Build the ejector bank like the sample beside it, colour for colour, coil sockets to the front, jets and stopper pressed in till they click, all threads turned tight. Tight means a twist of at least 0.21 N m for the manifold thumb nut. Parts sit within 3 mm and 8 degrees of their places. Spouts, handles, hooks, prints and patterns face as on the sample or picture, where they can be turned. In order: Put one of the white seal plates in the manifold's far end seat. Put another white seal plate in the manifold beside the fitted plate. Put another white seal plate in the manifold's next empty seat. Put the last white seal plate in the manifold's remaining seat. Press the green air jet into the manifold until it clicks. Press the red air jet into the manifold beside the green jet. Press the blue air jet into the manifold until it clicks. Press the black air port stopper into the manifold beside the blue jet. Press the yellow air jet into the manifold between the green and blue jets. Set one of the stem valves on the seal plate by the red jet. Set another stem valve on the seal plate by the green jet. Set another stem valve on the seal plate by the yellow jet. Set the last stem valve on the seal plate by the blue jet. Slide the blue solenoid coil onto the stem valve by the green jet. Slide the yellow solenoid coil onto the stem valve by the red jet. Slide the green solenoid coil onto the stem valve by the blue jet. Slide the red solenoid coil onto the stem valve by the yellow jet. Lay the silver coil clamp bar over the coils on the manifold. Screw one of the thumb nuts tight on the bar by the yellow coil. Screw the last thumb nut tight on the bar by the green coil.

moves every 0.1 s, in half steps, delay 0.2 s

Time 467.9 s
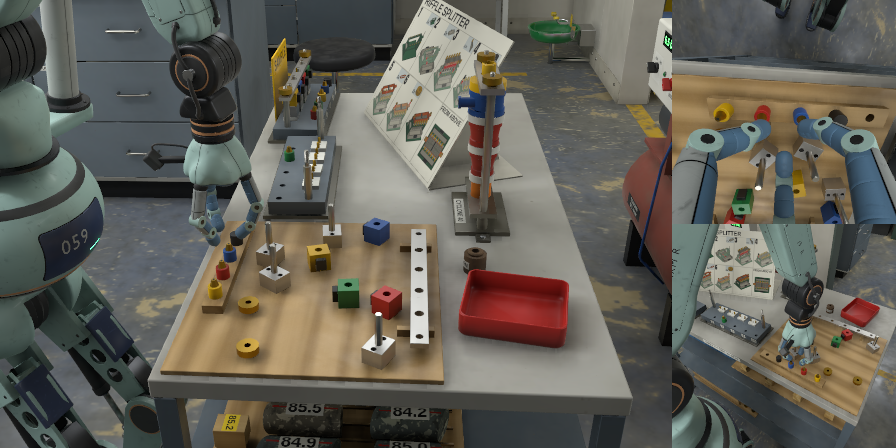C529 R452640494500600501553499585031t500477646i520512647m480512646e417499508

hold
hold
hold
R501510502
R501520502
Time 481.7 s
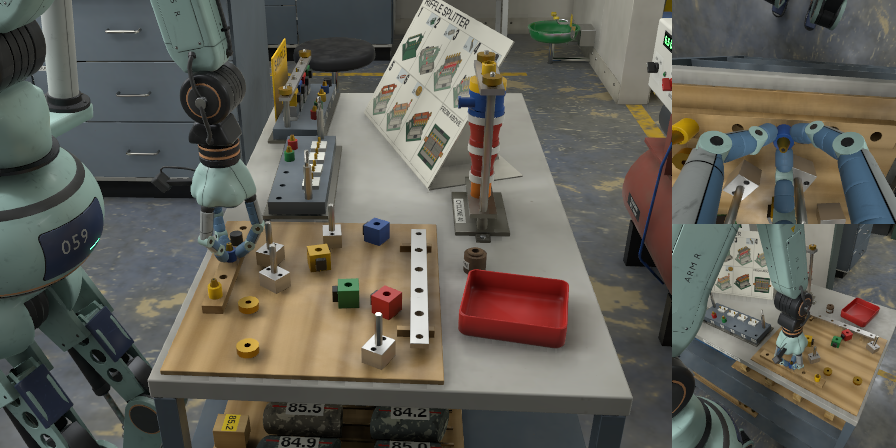C529 R453651502500600500553500585014t500484646i513508646m487508645e426506509

hold
R500496500
R500484500
R500470504
R507458528
R515452556500498500500
R523458579498498501500
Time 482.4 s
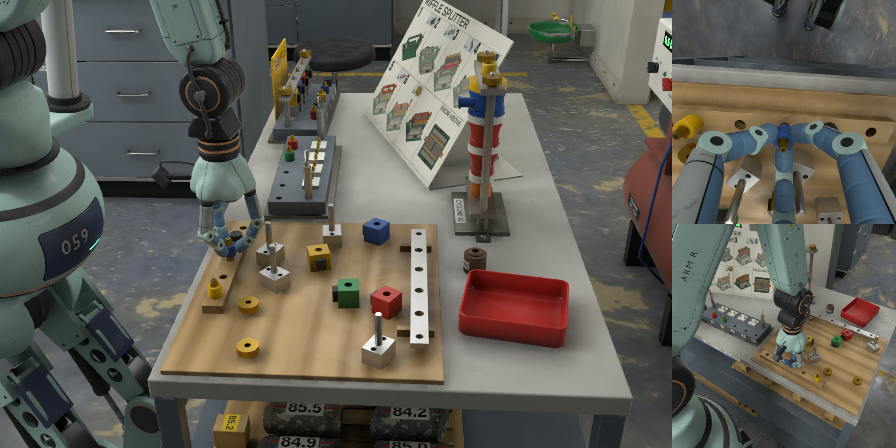C529 R453647502500600500553500585014t500484646i513507646m487508645e423503510

R528468592
R529476598
R529480598500498500500
R529482598
R530486600
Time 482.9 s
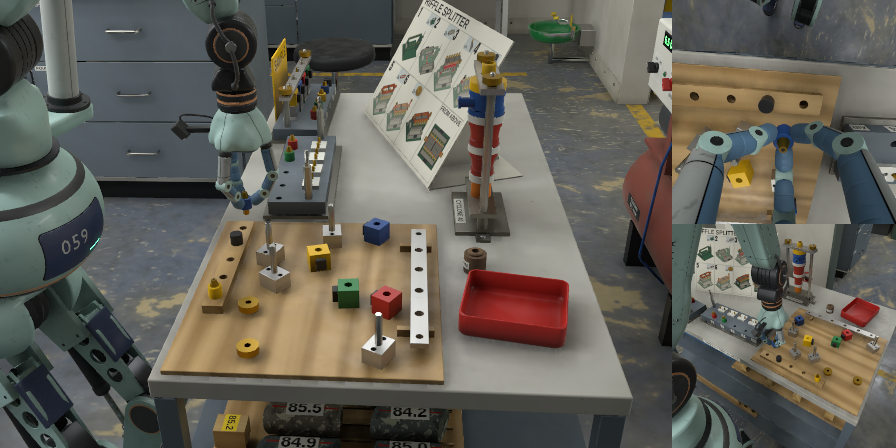C529 R459637523499600499552501585014t500484646i513507646m487508645e418498522

R528492601500498500500
R527502599
R526518588
R523534574
R514540547
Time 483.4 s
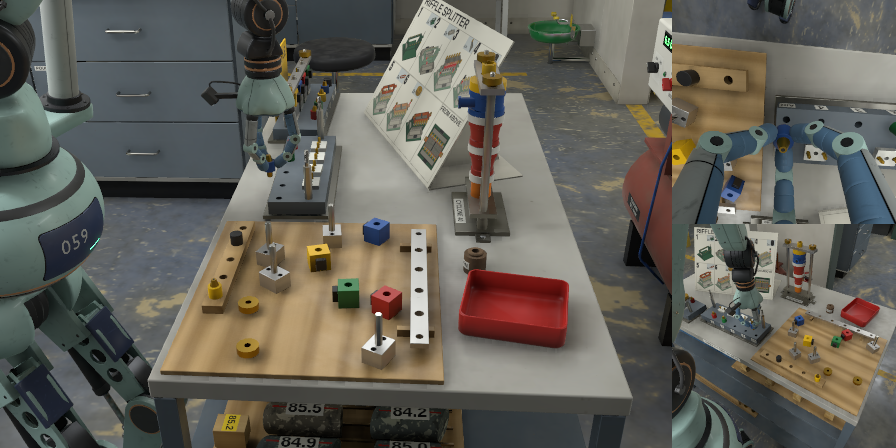C529 R467634550500600497551502586014t500484646i513507646m487508645e421500534

R506534519
R500518504
hold
R499500498
hold
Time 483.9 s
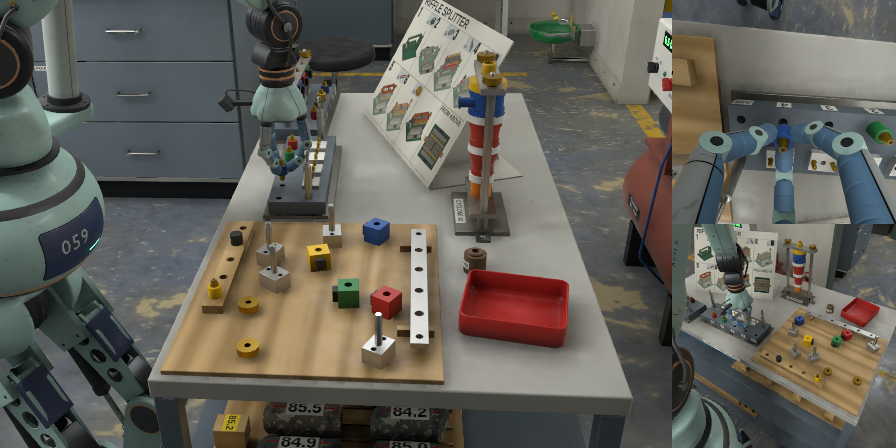C529 R471642561499600498551502586014t500484646i513507646m487508645e429507541

hold
R500500500
R500504500
R500508500
R501510497i487491493
R501510497
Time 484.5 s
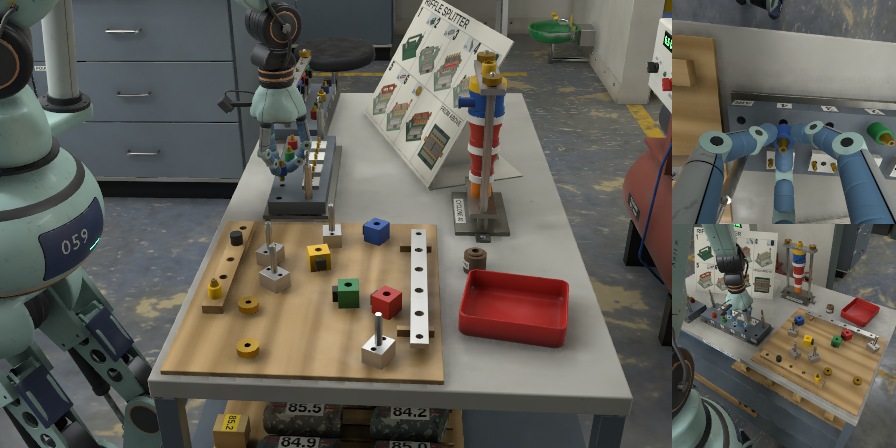C529 R470643561500600498551502586014t500484646i513507646m487508645e429507541

R500510500
R500510500
R500512500
R500514500
R500510500
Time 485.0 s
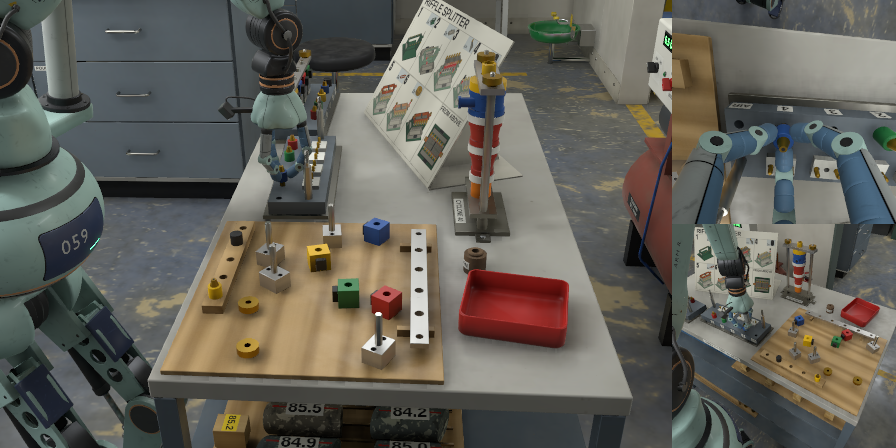C529 R471645561500600498551502586014t500484646i513507646m487508645e431508541

hold
hold
R498502501t500515492i482489488m518489488
Rt500526483i469482474m531482474
R500502500t500535473i460477458m540477458
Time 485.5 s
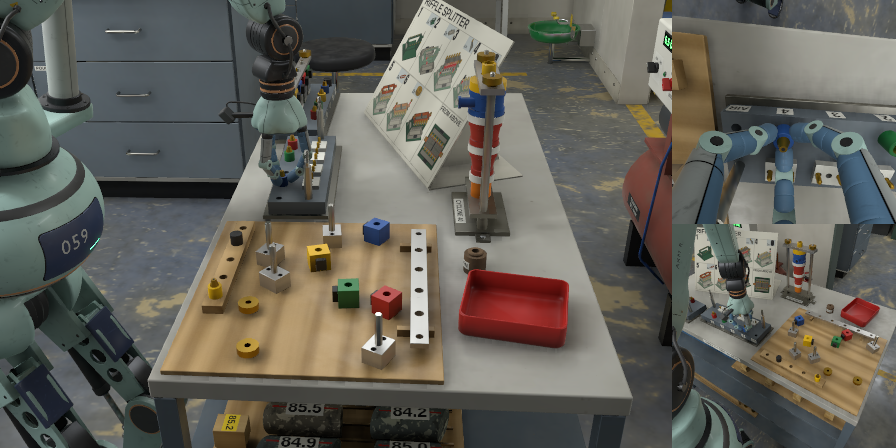C529 R471647561500600498551502586014t500484646i513507646m487507645e432510542

R500508500t500535473
R500514500
R500520500m539476459
R500526500
R500526500
R500524500
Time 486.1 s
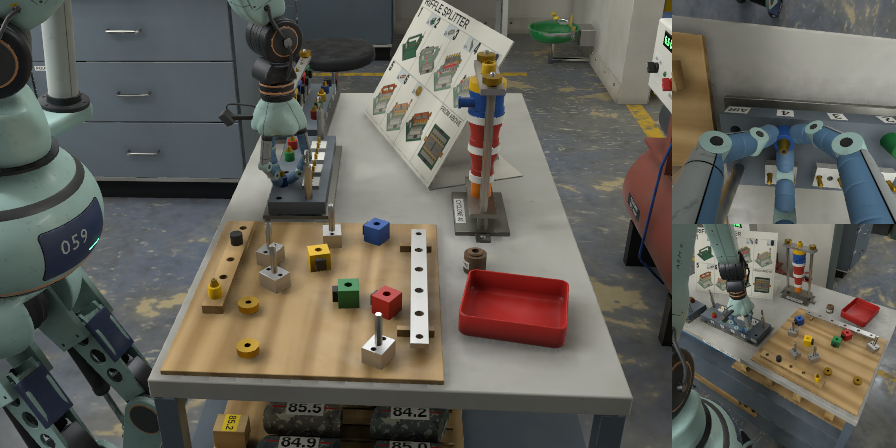C529 R470648560500600498551501586012t500486644i512507644m489508644e433510542

R500516500
R500508500
R500502500
R500496500
hold
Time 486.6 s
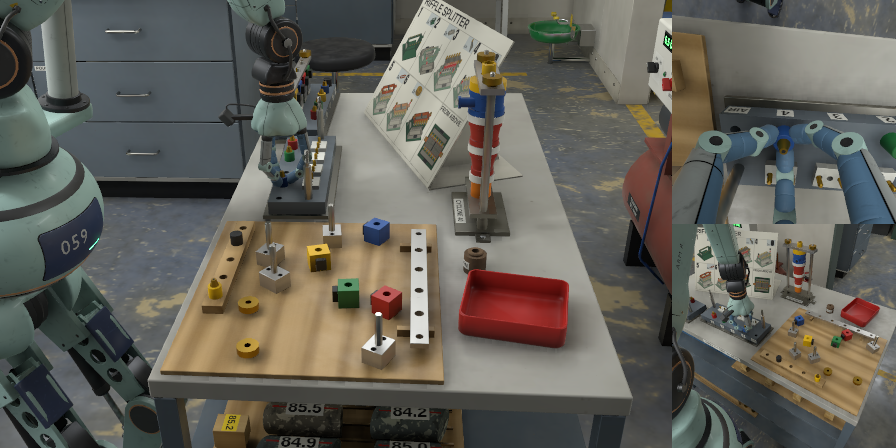C529 R470648560500600498551501586012t500486644i512507644m489508644e432510542

hold
Rt500527482i467481471m532480471
Rt500510495i487492493m513492493
Rt500499500i501500500m499500500
Rt500498500i502501500m498501500
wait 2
R500496500
